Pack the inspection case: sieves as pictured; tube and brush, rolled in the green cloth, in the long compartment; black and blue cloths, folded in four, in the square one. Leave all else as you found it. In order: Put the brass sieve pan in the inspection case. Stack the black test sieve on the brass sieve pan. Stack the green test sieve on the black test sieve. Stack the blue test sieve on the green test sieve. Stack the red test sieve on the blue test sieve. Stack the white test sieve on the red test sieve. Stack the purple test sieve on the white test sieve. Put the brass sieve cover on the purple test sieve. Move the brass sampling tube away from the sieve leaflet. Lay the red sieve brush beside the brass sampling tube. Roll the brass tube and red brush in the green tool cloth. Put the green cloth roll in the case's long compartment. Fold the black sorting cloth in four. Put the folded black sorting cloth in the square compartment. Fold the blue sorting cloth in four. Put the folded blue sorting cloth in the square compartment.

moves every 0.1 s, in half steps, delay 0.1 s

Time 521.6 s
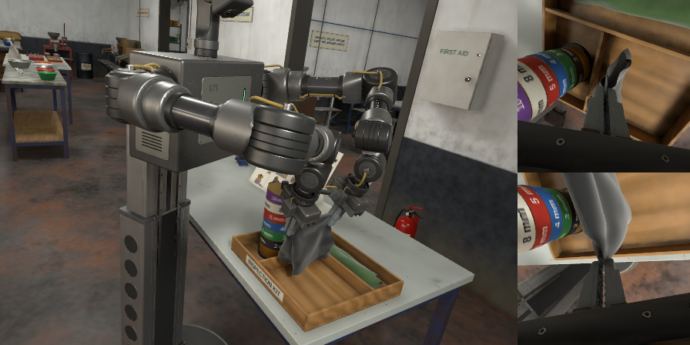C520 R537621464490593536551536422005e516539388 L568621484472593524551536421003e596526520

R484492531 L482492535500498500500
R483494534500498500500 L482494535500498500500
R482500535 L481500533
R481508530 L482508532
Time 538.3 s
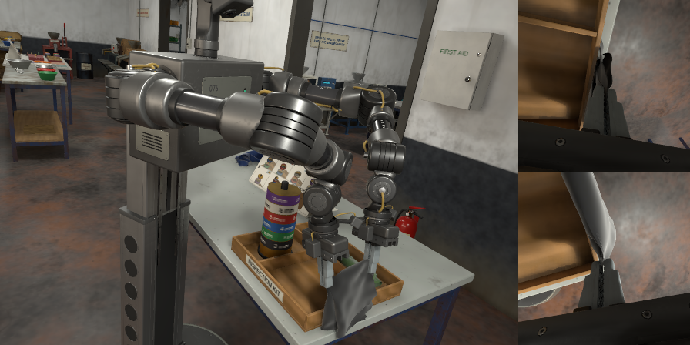C520 R559635429520597488550479416004e519536392 L590635448502597477550479416003e596539518

R479514534 L479516534
R479516534e518508526 L479516534
R479516534e516508526 L479516534e506502517
R480518533 L480516533e506502517
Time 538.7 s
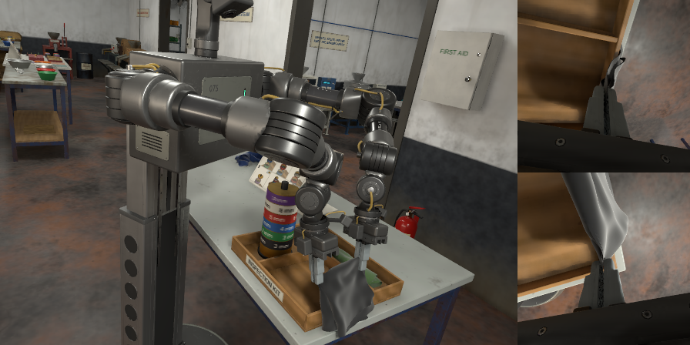C520 R555638435520597488551479416004e521538395 L587638454502597477550479416003e597541522

R479518531 L481516530e505506516
R481520530 L481520530501500502500e506516522
R481522530501500502500 L481522530
R483524529 L481524530503500501500
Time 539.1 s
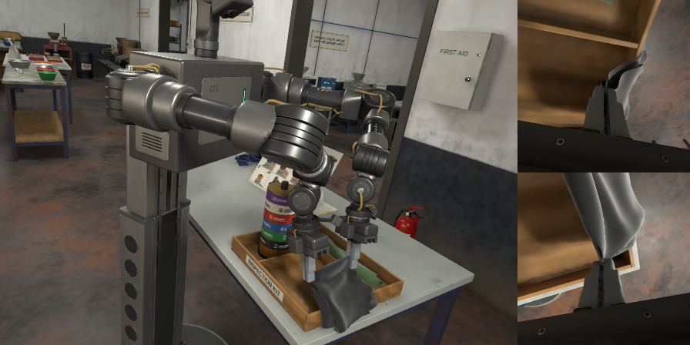C520 R551642441520597488550480416004e523541400 L583642460501597477550480416003e599542526

R483526529503500501500 L483526529503500501500
R485522526503500501500 L484522524504500502500
R485520521 L487520520
R491516515501500502500 L491516515
